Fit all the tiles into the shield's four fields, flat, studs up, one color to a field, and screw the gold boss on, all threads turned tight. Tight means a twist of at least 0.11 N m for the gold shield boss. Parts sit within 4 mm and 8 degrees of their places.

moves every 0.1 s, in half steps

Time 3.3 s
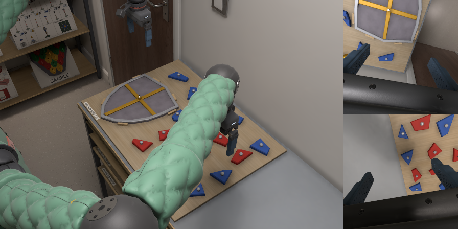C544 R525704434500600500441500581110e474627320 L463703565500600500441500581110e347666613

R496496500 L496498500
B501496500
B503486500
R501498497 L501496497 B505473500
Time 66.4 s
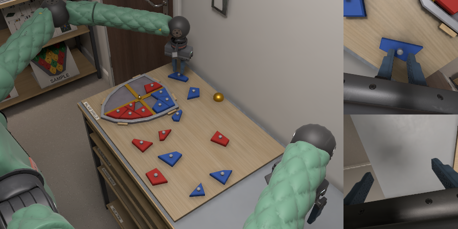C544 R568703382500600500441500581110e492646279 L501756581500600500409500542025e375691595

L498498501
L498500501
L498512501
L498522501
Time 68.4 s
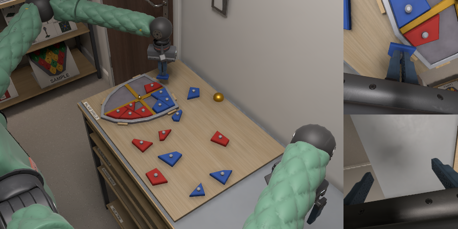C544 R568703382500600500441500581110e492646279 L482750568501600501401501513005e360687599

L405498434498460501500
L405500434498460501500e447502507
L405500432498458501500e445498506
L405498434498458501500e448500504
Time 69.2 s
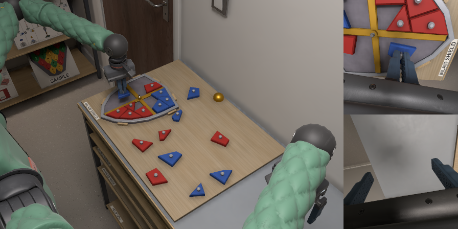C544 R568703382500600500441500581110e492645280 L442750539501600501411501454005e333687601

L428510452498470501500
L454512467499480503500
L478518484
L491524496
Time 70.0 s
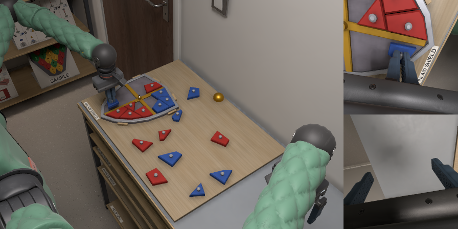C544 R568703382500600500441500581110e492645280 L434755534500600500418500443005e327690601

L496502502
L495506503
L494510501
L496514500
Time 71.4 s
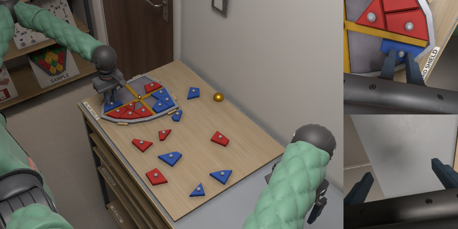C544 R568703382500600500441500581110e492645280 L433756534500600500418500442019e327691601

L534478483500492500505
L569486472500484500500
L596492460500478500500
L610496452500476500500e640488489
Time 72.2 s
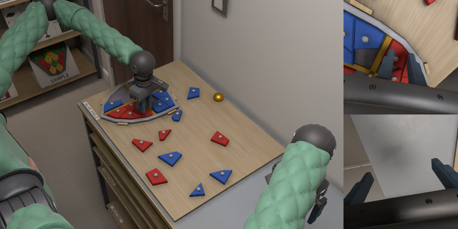C544 R568703382500600500441500581110e492645280 L471753518500600500438500421024e373684595

L609498453502476499500
L610498452501476497500
L610498455499474498500e612502447
L610496455499474498500
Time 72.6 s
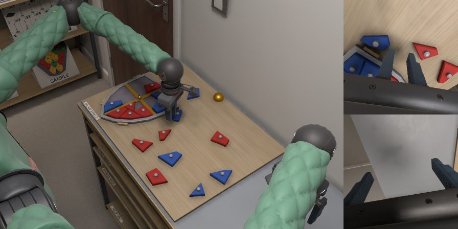C544 R568703382500600500441500581110e492645280 L496753507499600500454499411024e397684585

L607496454501476497500
L607496454501476497500
L610496455501476497500
L608500456501476497500
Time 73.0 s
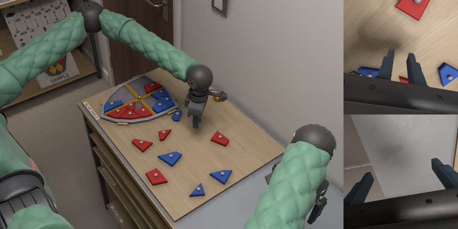C544 R568703382500600500441500581110e492645280 L520753497499600500471500404024e418684572

L602506457499476498500e592512421
L577512470499482498500
L549514482501490497500
L520510492501496497500
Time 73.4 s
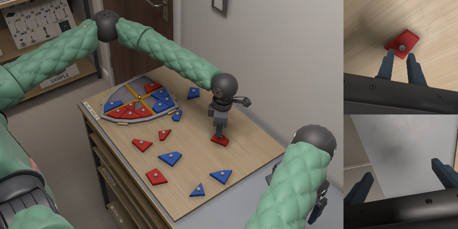C544 R568703382500600500441500581110e492645280 L537756490499600500484500401024e432686559

hold
hold
hold
L498510501
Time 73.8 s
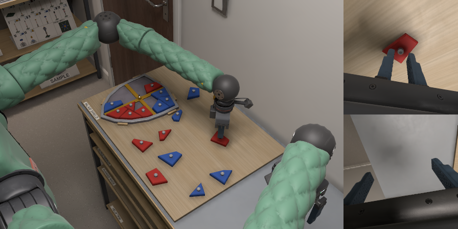C544 R568703382500600500441500581110e492645280 L538756490500600500485500401024e433686559

L498522501
L498522501
L498514501500500500475
hold
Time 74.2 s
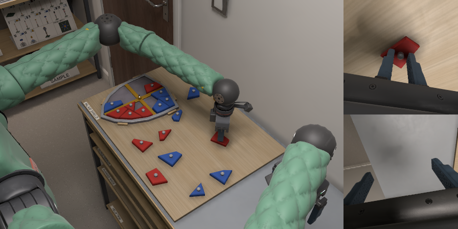C544 R568703382500600500441500581110e492645280 L538761490500600500485500401018e433688559

L496500500
hold
hold
hold
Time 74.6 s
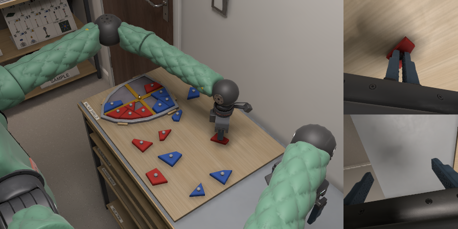C544 R568703382500600500441500581110e492645280 L538761490500600500485500401007e433689559

L498492501
L498472501
L495450503
L483446511500502500500
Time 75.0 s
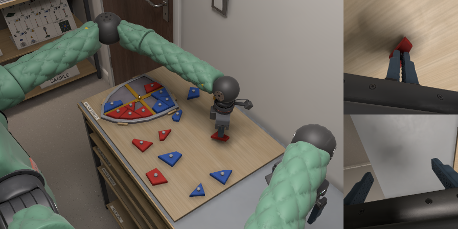C544 R568703382500600500441500581110e492645280 L538756490500600500485500401005e432686559

L466458526500504500500
L439472552500510500500
L416484572500514500500
L403490583500514500500
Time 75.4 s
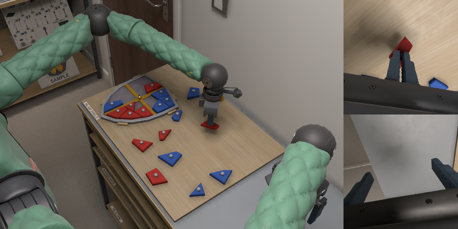C544 R568703382500600500441500581110e492645280 L527750500500600500478501402006e421683569

L401494582498514501500e414500564
L406498580498516501500
L404498581501516502500
L402500581501516502500
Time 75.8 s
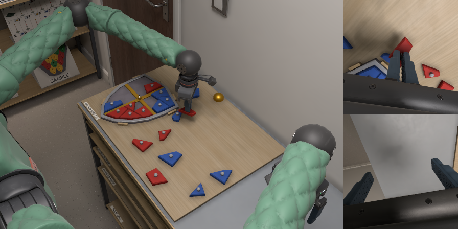C544 R568703382500600500441500581110e492645279 L506750517500600500467500406006e399683584

L405498582500516500500
L403498583500514500500e398508543
L402496581501514502500e396504538
L403496579499516503500e396510533
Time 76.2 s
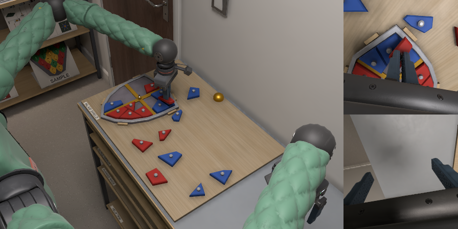C544 R568703382500600500441500581110e492646280 L486750535501600500457501410006e375684595

L402498581499516503500e389512530
L403500583500516500500
L410504578500514500500
L429506559500510500500
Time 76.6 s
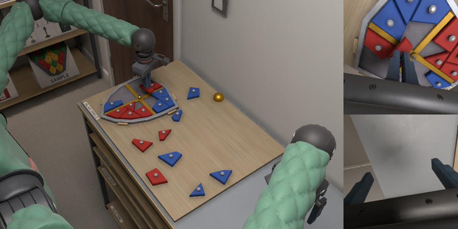C544 R568703382500600500441500581110e492646280 L466750552501600500447500416006e349687600

L456510536501506502500
L481518516501504502500
L494524505
L498516501
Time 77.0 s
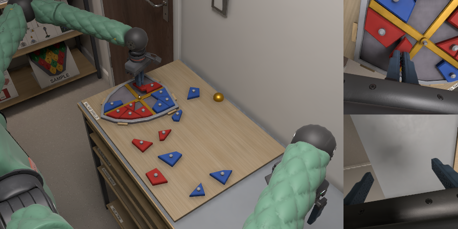C544 R568703382500600500441500581110e492646280 L461754557500600500444500417006e342689601

hold
hold
hold
hold
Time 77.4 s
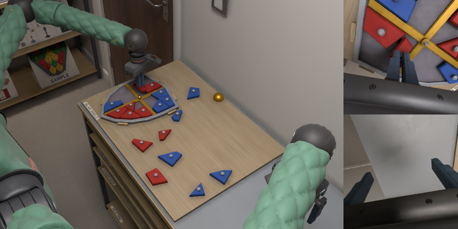C544 R568703382500600500441500581110e492646280 L460755557500600500444500417006e342690601

hold
hold
L499498498
Le509494500
L497498499
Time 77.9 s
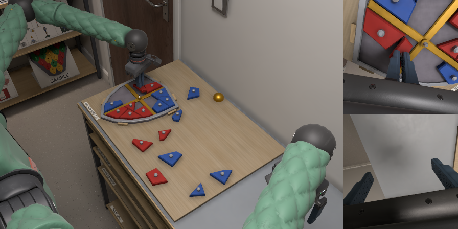C544 R568703382500600500441500581110e492646280 L461755557500600500444500417006e342689601

hold
hold
L496500500500498500500
L494504501
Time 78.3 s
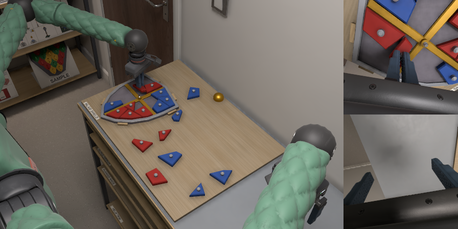C544 R568703382500600500441500581110e492646280 L460756557500600500445500417006e342689601

L494510501500498500500
L496514500
L497514499
L498512501500500500514
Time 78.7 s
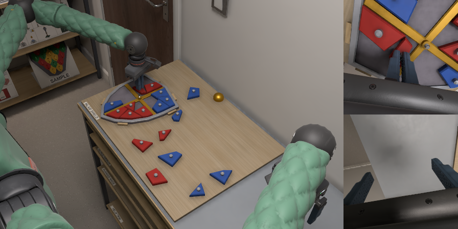C544 R568703382500600500441500581110e492646280 L460759557500600500445500416006e342690601

L498506501
hold
hold
hold
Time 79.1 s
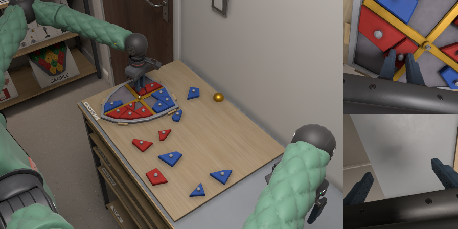C544 R568703382500600500441500581110e492646280 L460760557499600500445500416020e342691601

hold
hold
hold
hold
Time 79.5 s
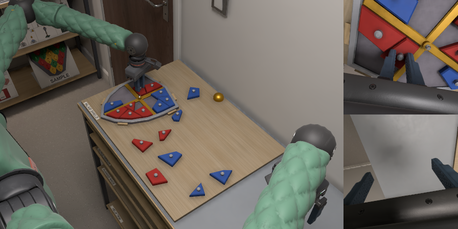C544 R568703382500600500441500581110e492646280 L460760557500600500445500416020e342691601

hold
L496480500
L498464501
L513466500499504498500
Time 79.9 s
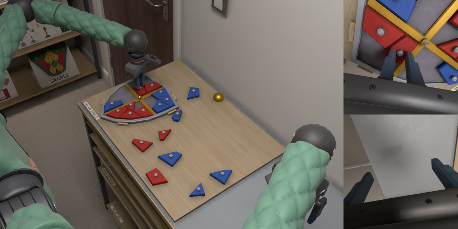C544 R568703382500600500441500581110e492646280 L460755557500600500445500417020e342689601

L535478498499512498505
L566488498500522500500
L595492496500530500500e605496486
L609496494500534500500e616494481
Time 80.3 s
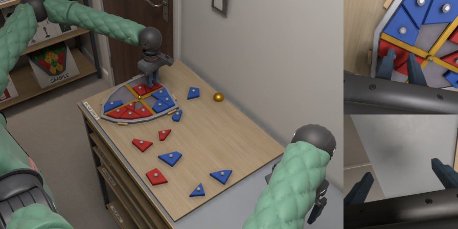C544 R568703382500600500441500581110e492645280 L477753556500600499431499428025e355688600

L610496495502534499500
L606496495502534499500
L606496495501534497500
L606500495501534497500
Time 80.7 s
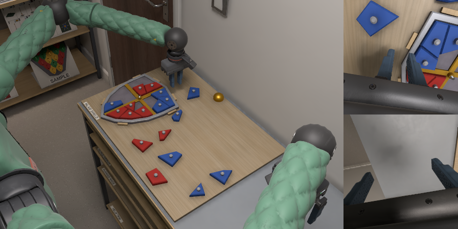C544 R568703382500600500441500581110e492645280 L501753555500600500415500447025e377688594

L604506496499534498500
L579514496499526498500e584514466
L548516498501516497500
L519508502
